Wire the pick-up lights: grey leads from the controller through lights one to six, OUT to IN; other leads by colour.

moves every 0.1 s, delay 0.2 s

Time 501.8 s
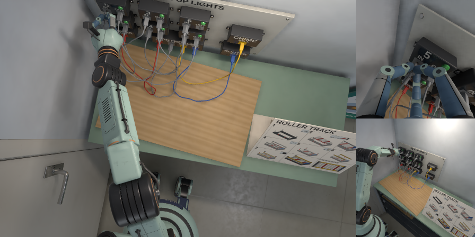C585 R444710352486538591599513509004t500487646i502501641m488510646e477653217

Rt500517491i490494493m520486487
R501500504501501500500
R501500505t500515492i491494494m519486488
R501501506i492495494m518487488
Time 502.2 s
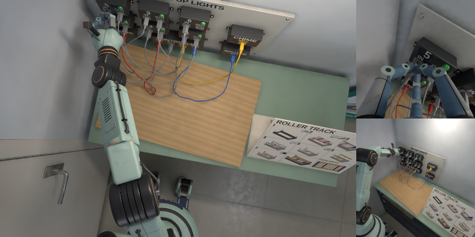C585 R444710352486538591599513509003t500488646i502501641m488510646e477653217

R501501508t500514493i493495495m517487489
R500502509i494496496
R500503509m516487490
R500503510
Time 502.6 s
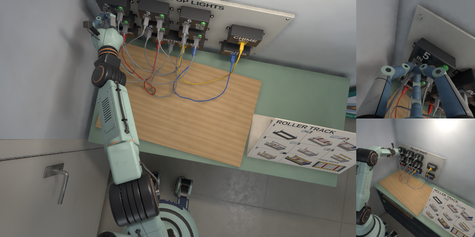C585 R445709353487538592599513509003t500488646i501501640m489510646e476653218

R500503510
R500504509
hold
hold
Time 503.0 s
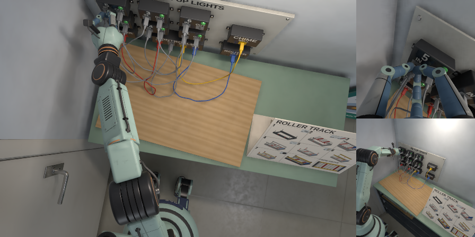C585 R445709354487538592599513509002t500488646i500501640m490511646e476654219

hold
R499503503
R499502500
R499501496
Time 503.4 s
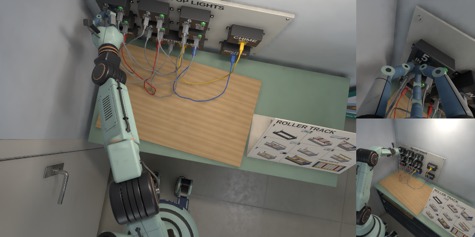C585 R445709354487538592599513509002t500488646i501501640m490511646e476654219

R499500494
R499499495t500511494i497498498m511488492
Rt500509496i500500501m508490495
Rt500508496m507490495
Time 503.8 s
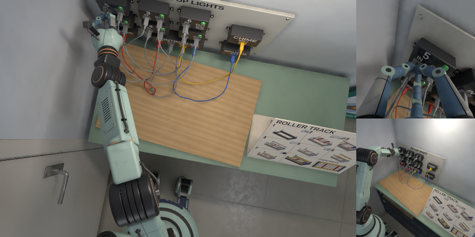C585 R444709352487538592599513509002t500488646i501501641m491511646e477653217

Ri501500500
Rt500508497i501500501m507490496
Rt500507497i502501501m506491496
Rm505491496
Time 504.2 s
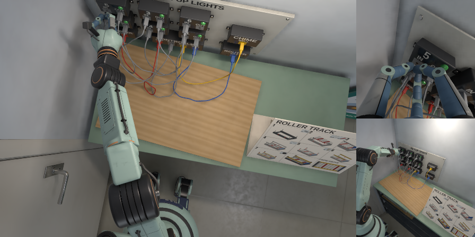C585 R444709352487537592599513509003t500487646i502501641m490511646e477652217

Rt500507497m505491496
Rt500506497i502501501m504492497
Rt500505498i502501502m503492498
Ri502501502
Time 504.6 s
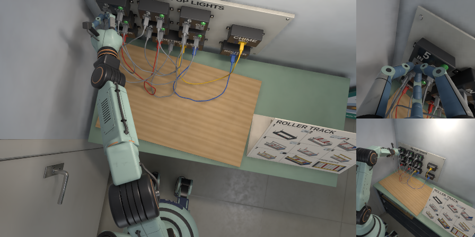C585 R444709352487537592599513509005t500487647i503502642m490511646e477652217

Ri502501501m503493498
hold
Rt500505498i502501501m503494498
R500500500501502500500t500504498m502494498
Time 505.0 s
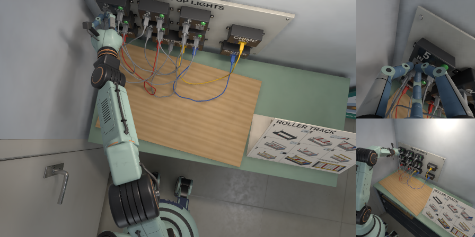C585 R444709352487537592599513509007t500487647i505503644m489511647e477652217

R500500500502503500500i502501501m501494498
R499501500503505499500t500503499i502501501
R499501500504507499500m501495499
R499501500504507499500t500505499i499500500m504494498
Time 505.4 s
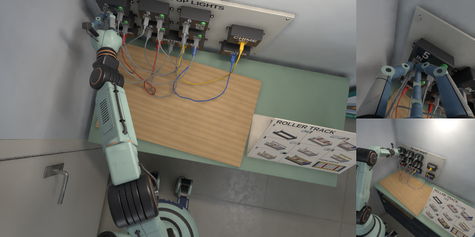C585 R444709352490536593599513506009t500486647i507504645m489511647e476653217

R499501500504506499500t500505498
R499501500504505500500i499500500m504494498
R499500500503504500500t500504498i501500500m503495498
R500500501
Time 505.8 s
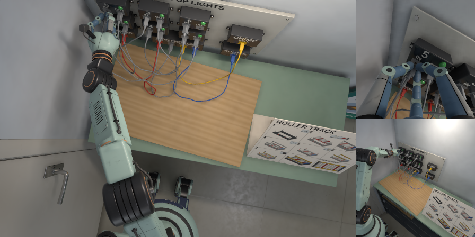C585 R444709352500530595599511497009t500487648i507504645m488511647e473654218

R500500502t500503498m502495498
R501500503t500503499i501501501
R501500503
hold
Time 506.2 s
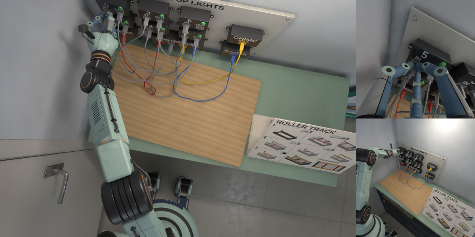C585 R444709352502528596599511495009t500486647i508504645m488511647e472655218

hold
hold
R501500504499499500500
R501500506499497500500m502496499
R502501506
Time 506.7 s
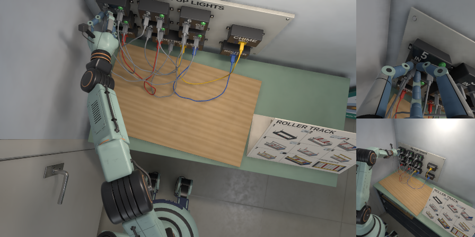C585 R444709353502528596599511495010t500486648i509505646m488510647e472655219

R501501505
R500501505
R500501505
R501501505
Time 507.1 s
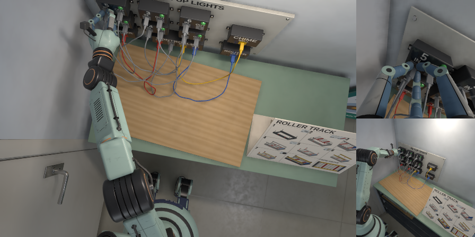C585 R445709354499529596599511497010t500486648i509505646m487510647e473656220

R501501504i501500500
R501501504
Ri502501501
R500501503
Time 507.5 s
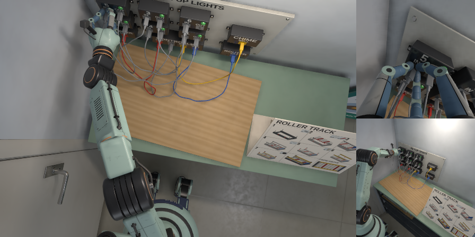C585 R445709355499529596599511497009t500487647i508505646m487511647e473656220

hold
hold
R500501501
R499501499
R499501497
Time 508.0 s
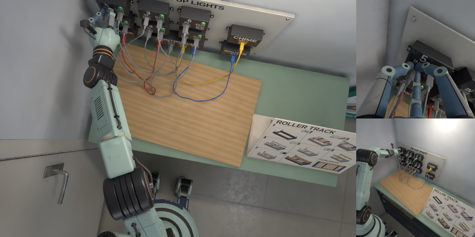C585 R445709356499529596599511497009t500487647i507504645m487511648e473656220

R499500495
R499500495
R499500495
R499500495
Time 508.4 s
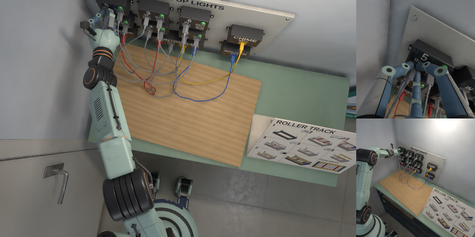C585 R445709355499529596599511497011t500486648i509505646m487511648e473655220

R499500495
hold
R500500499
hold
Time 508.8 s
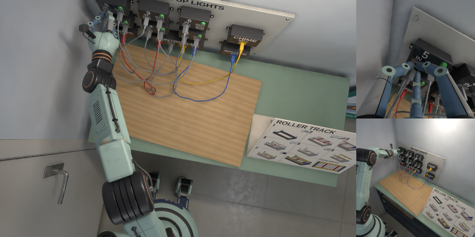C585 R444709352499529596599511497011t500486648i509505646m487511648e473654218

hold
R499499493499497499500
R498498484499494497500
R497497475499491496500
R495499468498488495500
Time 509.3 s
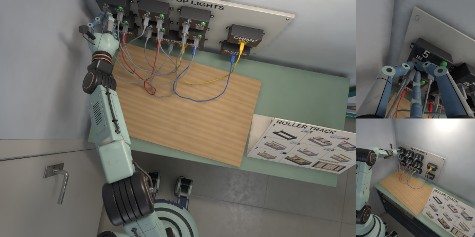C585 R444709351498530596599511499011t500486648i509505646m487511648e473653217

R495501464498487495500
R495504462498486494500
R494508463499485494500
R494511463499485494500
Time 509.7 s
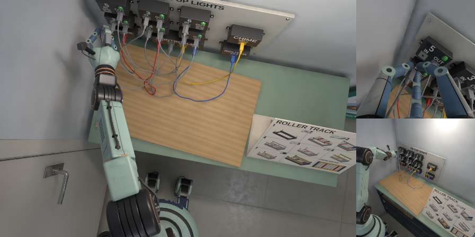C585 R442709340486531594599505513011t500486648i509505646m487511648e478646208

R494513464499485493500
R494514465500485493500
R494516465500485494500
R494519465500484493500
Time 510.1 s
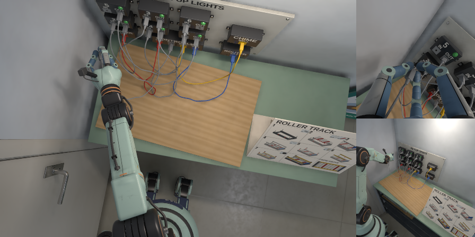C585 R438713321467535588593495537011t500486648i509505646m487511648e482641199

R494521468500484493500
R494524470501484494500
R495527472501483494500
R496530475501483493500
